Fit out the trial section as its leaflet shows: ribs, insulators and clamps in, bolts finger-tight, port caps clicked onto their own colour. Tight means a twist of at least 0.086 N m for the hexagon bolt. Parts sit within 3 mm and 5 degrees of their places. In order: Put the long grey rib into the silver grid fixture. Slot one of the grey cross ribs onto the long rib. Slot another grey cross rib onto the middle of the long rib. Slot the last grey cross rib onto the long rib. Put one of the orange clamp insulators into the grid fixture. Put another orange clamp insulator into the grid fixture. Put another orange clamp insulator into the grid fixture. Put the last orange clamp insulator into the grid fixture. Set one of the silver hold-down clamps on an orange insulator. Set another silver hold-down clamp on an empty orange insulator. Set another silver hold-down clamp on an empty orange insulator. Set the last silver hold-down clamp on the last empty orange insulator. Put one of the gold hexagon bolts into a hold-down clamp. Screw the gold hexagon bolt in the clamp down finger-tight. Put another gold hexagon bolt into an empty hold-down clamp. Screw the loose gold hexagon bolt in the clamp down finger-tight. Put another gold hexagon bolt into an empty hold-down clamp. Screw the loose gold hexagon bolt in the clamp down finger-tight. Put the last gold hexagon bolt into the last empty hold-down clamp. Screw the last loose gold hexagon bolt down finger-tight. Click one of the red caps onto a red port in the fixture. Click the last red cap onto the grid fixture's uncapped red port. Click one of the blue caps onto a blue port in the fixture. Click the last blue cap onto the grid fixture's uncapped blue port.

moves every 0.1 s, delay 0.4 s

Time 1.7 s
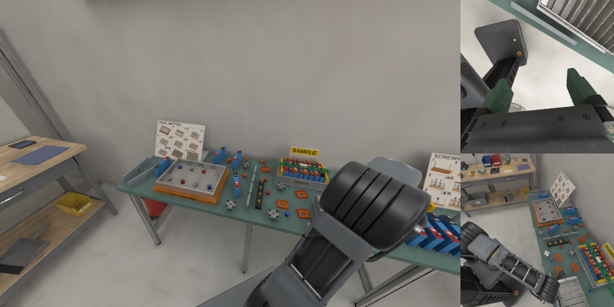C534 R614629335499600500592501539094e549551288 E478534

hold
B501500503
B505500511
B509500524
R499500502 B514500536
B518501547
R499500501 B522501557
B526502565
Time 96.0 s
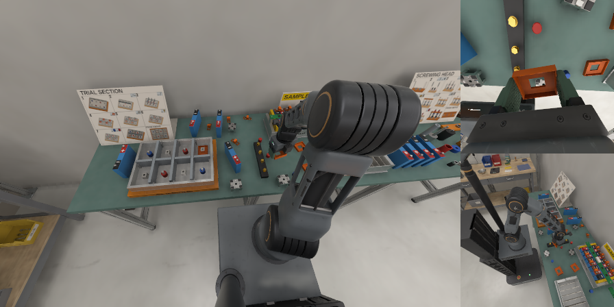C556 R549652350501600500592499540061e541542290 E495556

R443500493499481501500
R443500492500481501500
R443500492500481501500
R443501492500481500500
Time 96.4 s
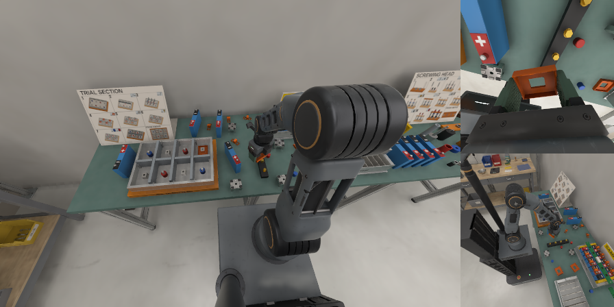C556 R526652346500600501577499563061e534541287 E495556

R443501493500481500500
R443501493500481501500
R443501493500481501500
R443501492500481501500
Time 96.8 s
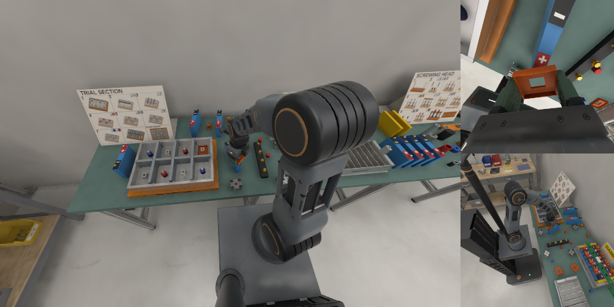C556 R503652343500600500558500582061e527542288 E495556

R443500492500481501500
R443501493500481501500
R443503493499481500500
R445511493499482500500
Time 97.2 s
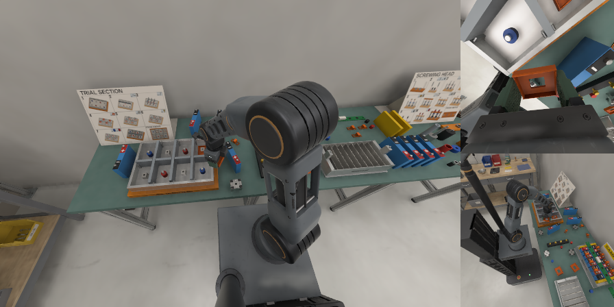C556 R479652340500600500533499594061e518545290 E495556

R451519493500484501500
R467526495500489501500
R483528498500494501500
R494525500
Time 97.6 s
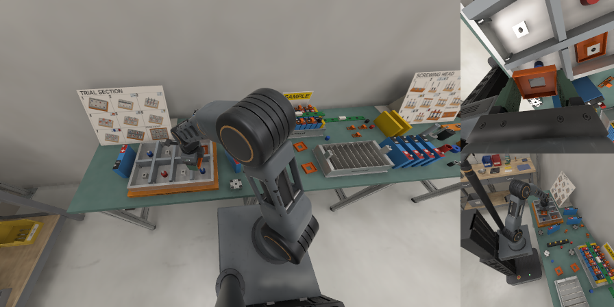C556 R456652336500600500507500600061e506550292 E495556

R498519500
R499510499
hold
R500500500
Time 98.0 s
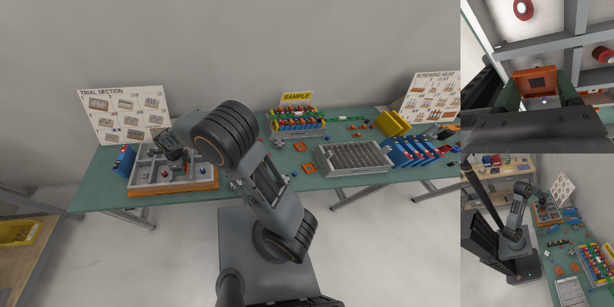C556 R441662334500600500490500599061e495558296 E495556

hold
hold
R501502501
R501504501
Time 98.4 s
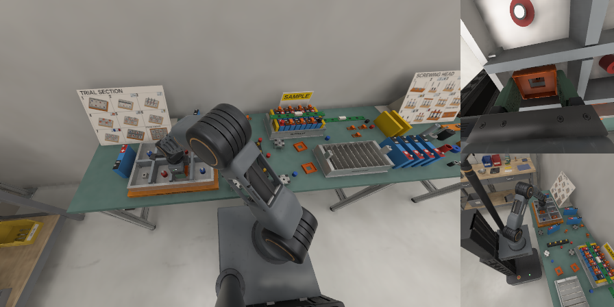C556 R441667334500600500489500599061e493560297 E495556

R500506501
R500506501
R500506500
R501506500
R501506500
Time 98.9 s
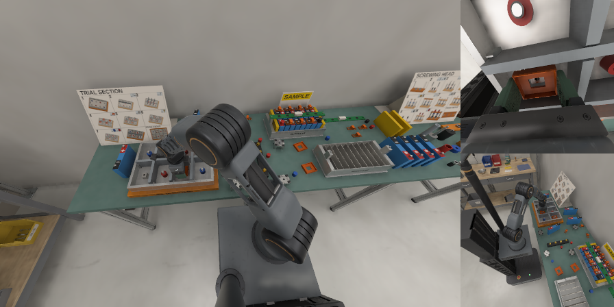C556 R441668334500600500490500599061e493561297 E495556

R500500500
hold
hold
hold
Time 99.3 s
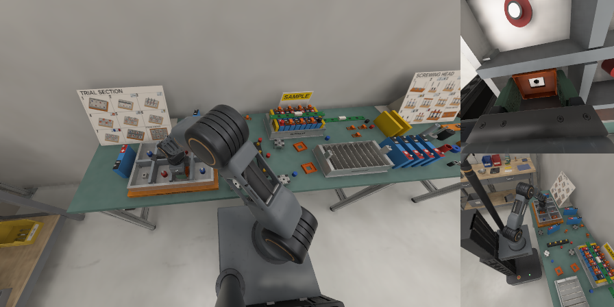C556 R441669334499600500490500599061e492562298 E495556

hold
hold
hold
R501501500
hold
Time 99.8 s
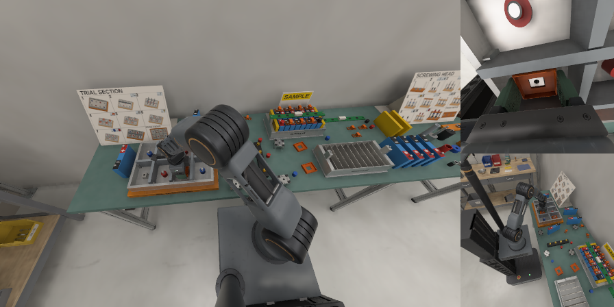C556 R441669334500600500490500599061e492562298 E495556

R501502499
R500502499
hold
R500502499
R500501500501499500500
R500502500
R500503500500500500500
R500505500
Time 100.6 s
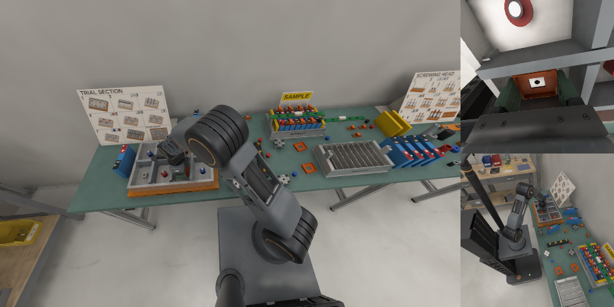C556 R441670334500600500490500599061e492562298 E495556

R500505501
R500506501
R500506500
R500506499
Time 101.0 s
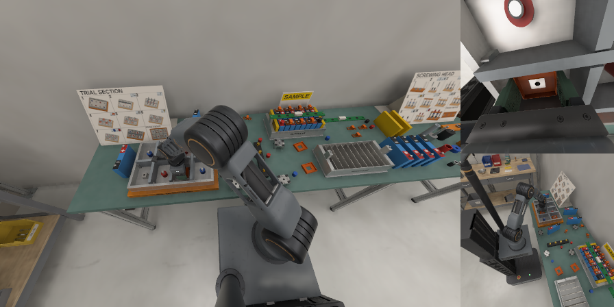C556 R441671334500600500489500599061e491562298 E495556

R500505500
hold
hold
R500500500
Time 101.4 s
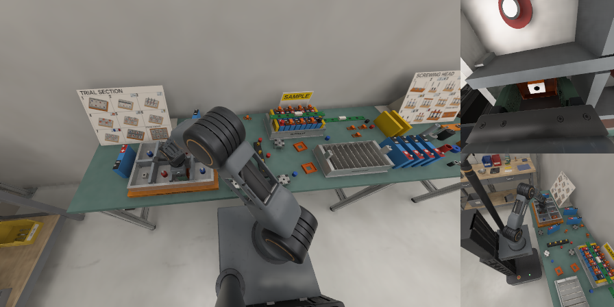C556 R441674334500600500489500599061e490564299 E495556

hold
hold
hold
hold
R500500500500500500510
R500500500500500500508
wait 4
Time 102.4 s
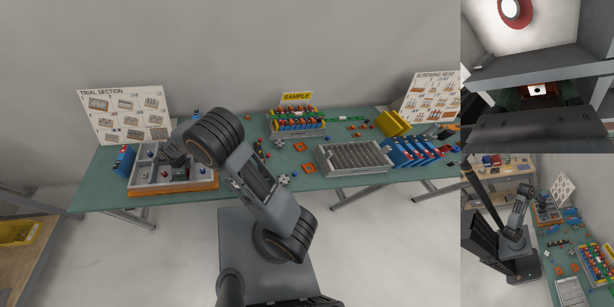C556 R441674334500600500489500599061e490564299 E495556

R500496500
R501486500
R502473500500500500508
R504461501500501500500
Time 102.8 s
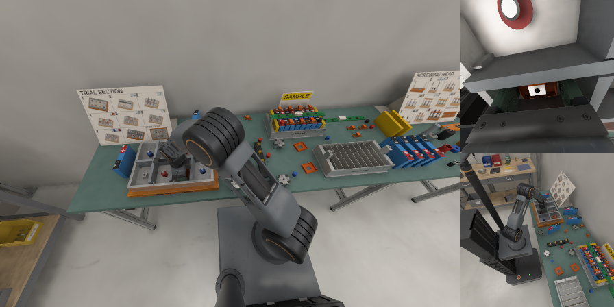C556 R441674334500600500489500599069e490564299 E495556

R513458504500503500500
R529464509500507500500
R543476513500510499500
R550488515500512499500
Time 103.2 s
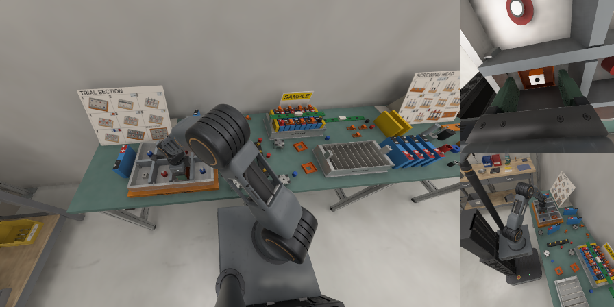C556 R441666334500600500489500599069e492561298 E495556

R553496516500513500500
R554499517500513500500
R554500516500513499500
R553501516500513499500
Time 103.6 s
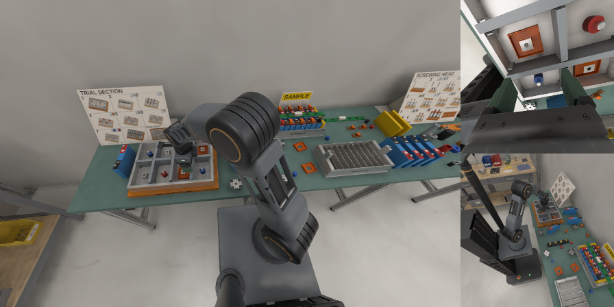C556 R454653338500600500500500600077e503552294 E495556

R553501516500512500500
R554500517500512500500
R554500517500513499500
R554501516500513499500
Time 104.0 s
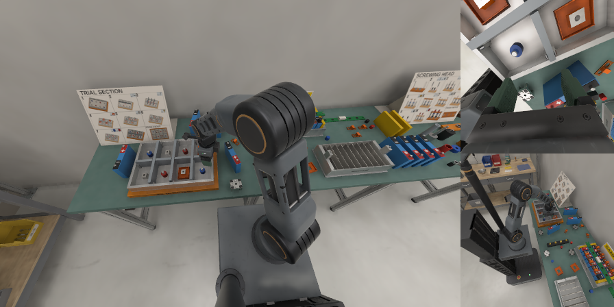C556 R477653345500600500519500598077e514547294 E495556

R554501517500513499500
R554500516500513499500
R554500517500513499500
R554500517500513500500
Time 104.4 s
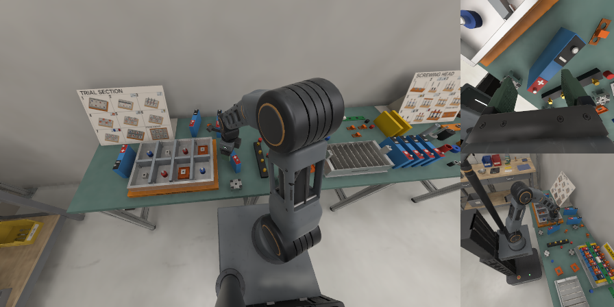C556 R499653352500600500537500593077e523545295 E495556

R554501517500512500500
R554501516500512499500
R555501516500513499500
R554500517500513499500
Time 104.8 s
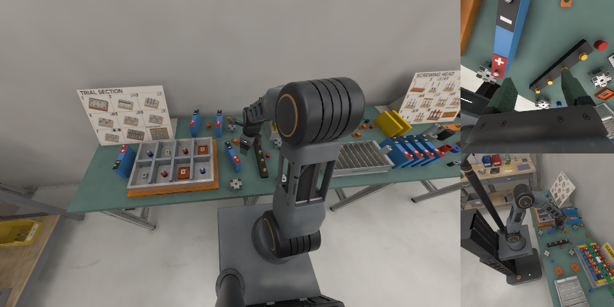C556 R521653359500600500553500584077e531545297 E495556

R554500517500513499500
R554500517501513499500
R555501517500513499500
R554501517500513500500
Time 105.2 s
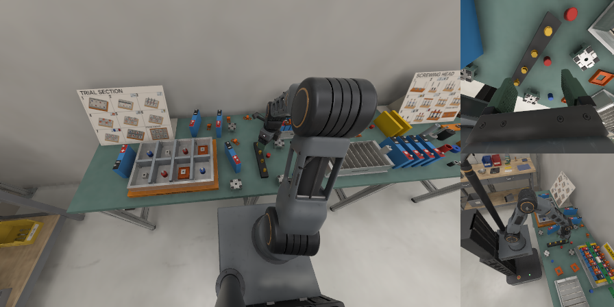C556 R544653366499600500568501573077e539547301 E495556

R554501517500513500500
R554501517500512499500
R553506516500512499500
R551515516501512499500
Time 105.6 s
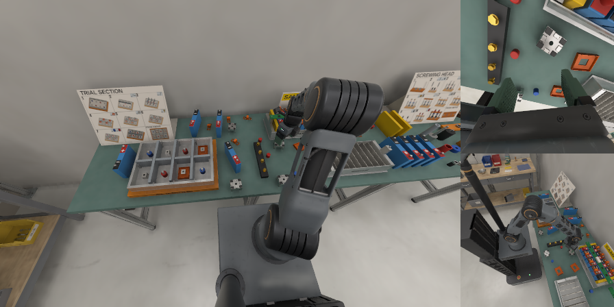C556 R566653373500600500581500559077e548551307 E495556

R541526513501510500500
R525538508500506500500
R511542504500503499500
R503535502
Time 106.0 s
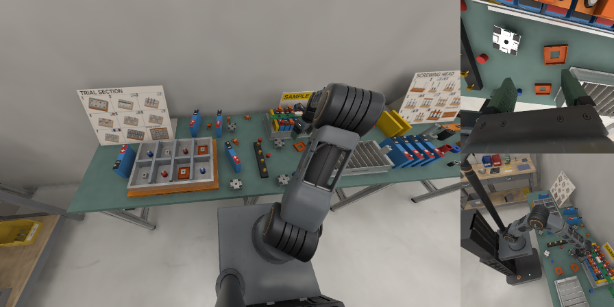C556 R588654380500600500590501544077e558559313 E495556

R500522501
R500511500
hold
hold
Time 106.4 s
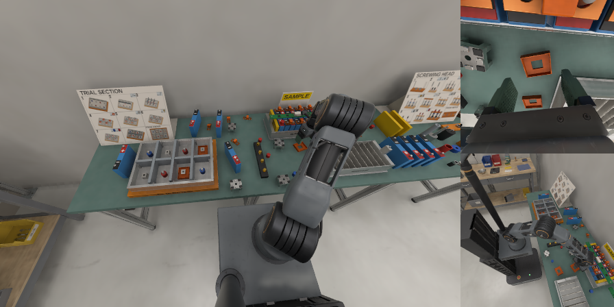C556 R598669383500600500593500536077e566570320 E495556

hold
R499507499
R498514498
R499518498
R500518499
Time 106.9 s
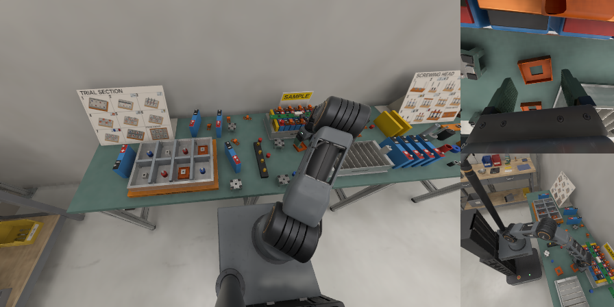C556 R598673383500600500593500536077e567573322 E495556

R500516500
R500513500
hold
R500502500
